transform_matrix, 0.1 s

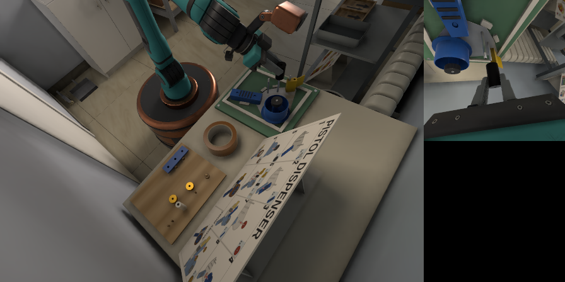R 742 11 129, 61 37 -70, -52 85 0, 25. Camera 971 -441 605, -43 25 -87, 75 63 -19
matrix: -0.596 -0.522 0.610 0.742 -0.364 0.853 0.375 0.011 -0.716 0.001 -0.698 0.129; gripper: 0.025

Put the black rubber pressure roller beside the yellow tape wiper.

matrix: -0.596 -0.522 0.611 0.743 -0.364 0.853 0.374 0.010 -0.716 0.001 -0.698 0.122; gripper: 0.000
